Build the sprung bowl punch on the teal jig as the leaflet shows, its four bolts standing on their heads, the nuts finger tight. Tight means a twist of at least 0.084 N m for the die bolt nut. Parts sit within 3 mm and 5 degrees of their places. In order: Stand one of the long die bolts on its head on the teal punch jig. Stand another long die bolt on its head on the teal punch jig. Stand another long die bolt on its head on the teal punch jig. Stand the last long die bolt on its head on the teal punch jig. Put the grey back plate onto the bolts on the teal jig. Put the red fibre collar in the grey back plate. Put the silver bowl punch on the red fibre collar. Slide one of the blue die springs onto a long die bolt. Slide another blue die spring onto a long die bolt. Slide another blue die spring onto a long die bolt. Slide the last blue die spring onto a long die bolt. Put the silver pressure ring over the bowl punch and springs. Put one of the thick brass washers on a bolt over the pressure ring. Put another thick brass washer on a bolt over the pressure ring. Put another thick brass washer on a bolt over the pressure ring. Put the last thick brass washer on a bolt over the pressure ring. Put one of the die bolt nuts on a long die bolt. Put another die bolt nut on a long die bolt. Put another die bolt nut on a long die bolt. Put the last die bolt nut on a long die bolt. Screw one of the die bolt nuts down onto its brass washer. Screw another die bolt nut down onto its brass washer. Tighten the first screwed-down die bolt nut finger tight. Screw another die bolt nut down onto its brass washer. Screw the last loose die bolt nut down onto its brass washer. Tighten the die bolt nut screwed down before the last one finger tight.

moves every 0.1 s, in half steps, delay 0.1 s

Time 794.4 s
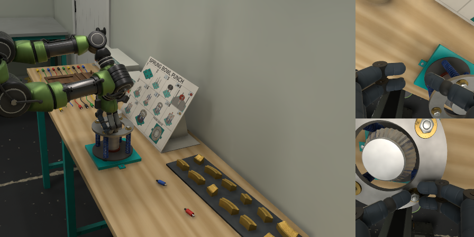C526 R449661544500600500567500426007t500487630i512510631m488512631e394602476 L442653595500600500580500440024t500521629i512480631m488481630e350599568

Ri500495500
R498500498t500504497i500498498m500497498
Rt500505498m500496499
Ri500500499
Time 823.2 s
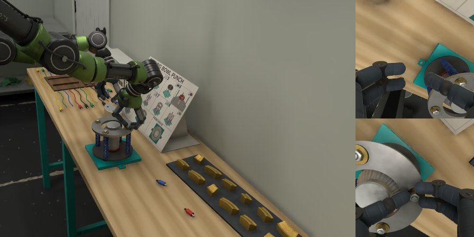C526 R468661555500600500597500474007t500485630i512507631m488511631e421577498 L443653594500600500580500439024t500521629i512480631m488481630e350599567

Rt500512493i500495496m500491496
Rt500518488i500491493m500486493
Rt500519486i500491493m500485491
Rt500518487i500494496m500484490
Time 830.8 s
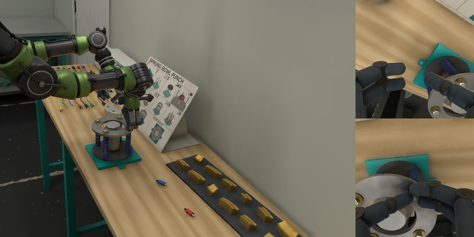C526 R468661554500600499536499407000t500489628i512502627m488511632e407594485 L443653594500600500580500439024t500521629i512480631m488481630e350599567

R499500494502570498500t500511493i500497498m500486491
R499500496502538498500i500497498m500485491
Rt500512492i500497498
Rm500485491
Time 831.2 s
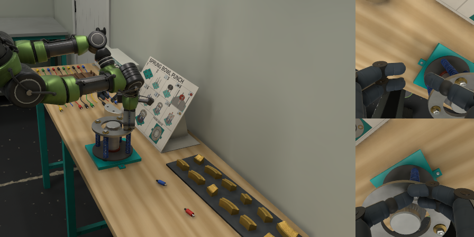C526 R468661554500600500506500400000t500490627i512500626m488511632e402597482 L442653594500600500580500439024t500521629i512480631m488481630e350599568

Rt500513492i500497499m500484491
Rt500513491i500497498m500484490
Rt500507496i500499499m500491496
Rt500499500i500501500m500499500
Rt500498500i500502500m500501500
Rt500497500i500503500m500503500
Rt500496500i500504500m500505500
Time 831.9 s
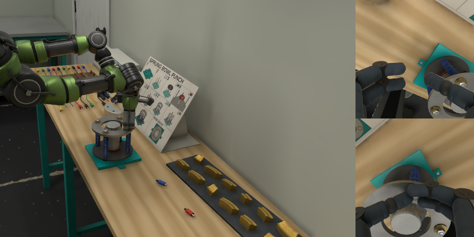C526 R468661553500600500505500400000t500489627i512500626m488511632e402597482 L443653594500600500580500439024t500521629i512480631m488481630e350599567

Rt500491501i500513502m500509500
Rt500488501i500516503m500508499
Rt500493502i500514504
Rt500499501
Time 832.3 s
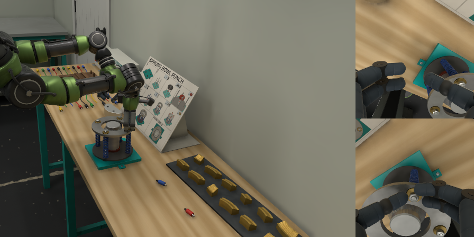C526 R468661553500600500505500400021t500479628i512513628m488519631e401597482 L443653594500600500580500439024t500521629i512480631m488481630e350599567

Ri500504502
Ri500502501m500500499
hold
Ri500501500
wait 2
R498498498500494500500t500499500
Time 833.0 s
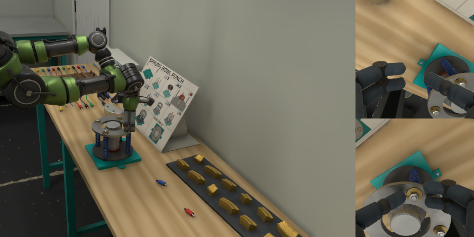C526 R468661553500600500505500400024t500479629i512520631m488520630e402597482 L443653594500600500580500439024t500521629i512480631m488481630e350599567

R498498498500484500500
R498498500500472500500
R498500500500462500500
R498500500500454500500
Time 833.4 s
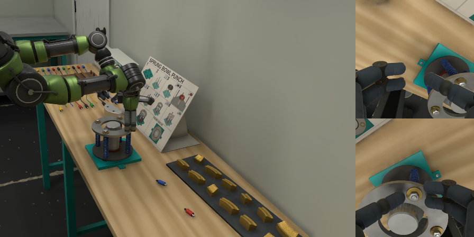C526 R468661553500600500519500402025t500479629i512520631m488520630e403596483 L443653594500600500580500439024t500521629i512480631m488481630e350599567

R498498500500448500500
R498498500500450500500
R498498500500454500500
R498498500500466500500
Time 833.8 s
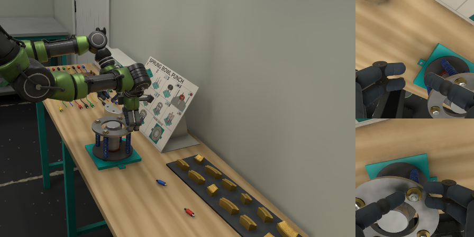C526 R468661554501600500546499411025t500478629i512520631m488520630e408592486 L443653594500600500580500439024t500521629i512480631m488481630e350599567

R498498500500476500500
R496498501500486500500
hold
R498498498
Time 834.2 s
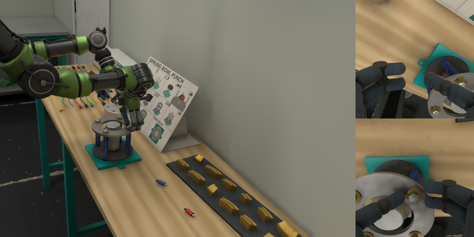C526 R468661554501600500556499417025t500478629i512520631m488520630e410591487 L443653594500600500580500439024t500521629i512480631m488481630e350599567

hold
hold
Rt500505500i500495500m500496500
hold
Ri500495500m500496500
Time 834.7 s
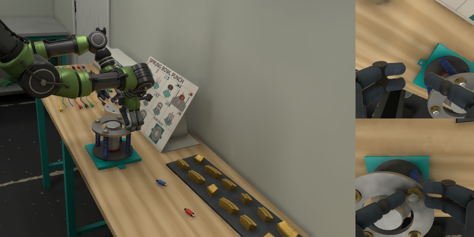C526 R468661554501600500556499417019t500482629i512517631m488518630e410591487 L443653594500600500580500439024t500521629i512480631m488481630e350599567

Rt500505500i500495500m500496500
Ri500495500m500496500
Rt500505500i500495500m500496500
Rt500499500i500495500m500496500
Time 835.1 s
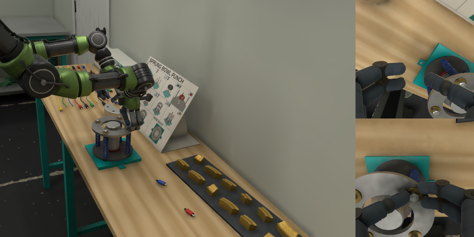C526 R468661554501600500556499417010t500485630i512511631m488513630e410591487 L443653594500600500580500439024t500521629i512480631m488481630e350599567

Ri500495500m500496501
Ri500495500m500496501
Rt500501500i500500499m500501500
Rt500508496i500497497m500496497
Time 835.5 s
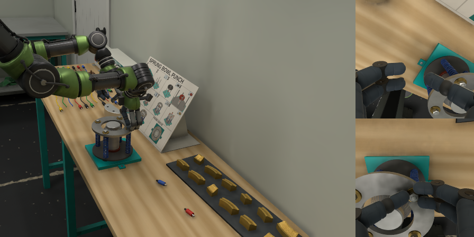C526 R468661554501600500556499417007t500484630i512506630m488510631e410591487 L443653594500600500580500439024t500521629i512480631m488481630e350599567

Rt500512493i500494496m500494496
Rt500512492i500494496m500493495
Rt500513492i500495497m500491495
Rt500514490i500496497m500489494
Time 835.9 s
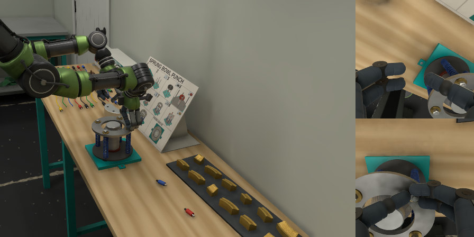C526 R468661554501600500556499417003t500486629i512501626m488512630e410591487 L443653594500600500580500439024t500521629i512480631m488481630e350599567

Rt500515489i500496498m500487493
Rt500517488i500496498m500486492
hold
Rt500518488i500497499m500485492
R499496496m500484492
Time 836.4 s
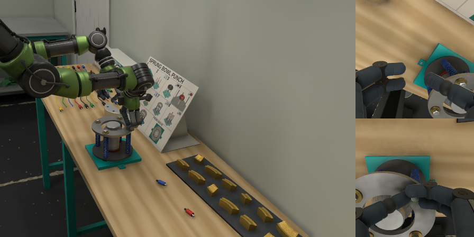C526 R468661554501600500556499417001t500487629i512497625m488512630e410591487 L443653594500600500580500439024t500521629i512480631m488481630e350599567

R499494496
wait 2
Rt500514491i500496498m500483490
hold
Rm500482489
Ri500495498
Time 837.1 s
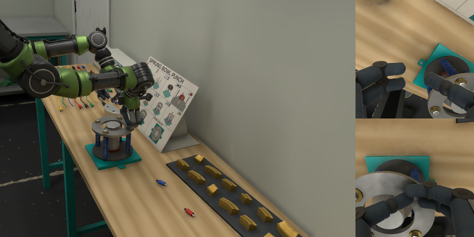C526 R468661554501600500556499417000t500490628i512497625m488511631e410591487 L443653594500600500580500439024t500521629i512480631m488481630e350599567

R499498496500518500500
R501500494500552500500m500482488
R501500492500582500500
R499500492500598500500
R499502492502586500500
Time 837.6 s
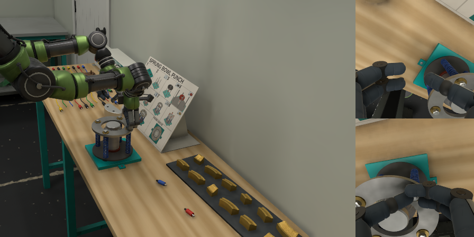C526 R468661554500600499529499404000t500489628i512496626m488511632e404595483 L442653594500600500580500439024t500521629i512480631m488481630e350599567

R499502494502554500500
hold
hold
hold
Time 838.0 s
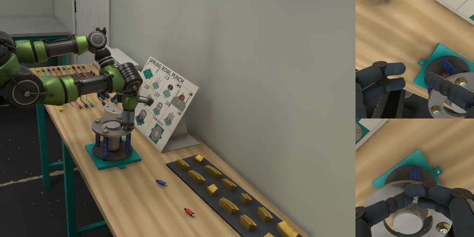C526 R468661554500600500499500400000t500490628i512496626m488510631e401597481 L442653594500600500580500439024t500521629i512480631m488481630e350599568

hold
Rt500512493i500497498m500486491
Rt500504498i500499499m500495497
R503500495500502500500t500499500i500501500m500501500
Rt500498500i500502500m500502500
Rt500496500i500504500m500504500
Rt500495500i500506501m500505500
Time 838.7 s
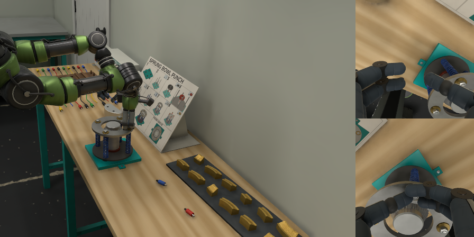C526 R468661553500600500498500400000t500488628i512498626m488511631e401597481 L443653594500600500580500439024t500521629i512480631m488481630e350599567

Rt500489501i500518503m500509500
Ri500518504m500507500
Rt500496501i500515503
Ri500508502
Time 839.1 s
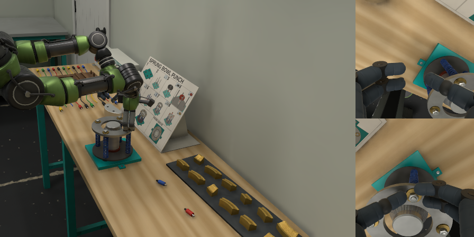C526 R469661553500600500498500400021t500478629i512514629m488519631e401598481 L443653594500600500580500439024t500521629i512480631m488481630e350599567

Ri500504501m500500499
hold
hold
R498476498t500492500i500509500m500508500 L490484514t500508500i500492500m500491500
R498448498t500483506i500517506m500517506 L481470530t500517507i500483507m500482507
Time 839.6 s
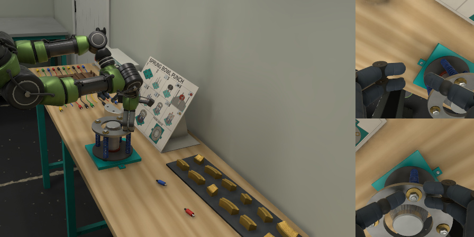C526 R469661553500600500498500400024t500479629i512519630m488520630e401598481 L443653594500600500580500439025t500522629i512479631m488480630e350599568

R498412500t500483508i500517508m500517508 L476458537t500516508i500485507m500485507
R498390500500498500500 L477458532i500489506m500489506
R498376500 L485468521m500495503
R498378498
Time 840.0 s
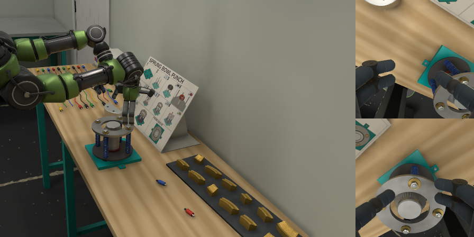C526 R468647553500600500498500400059t500461637i512537638m488537638e401597481 L439647600500600500580500439058t500538637i512463638m488464638e349599570

R500398498
R500424498
R500456498
R498478498
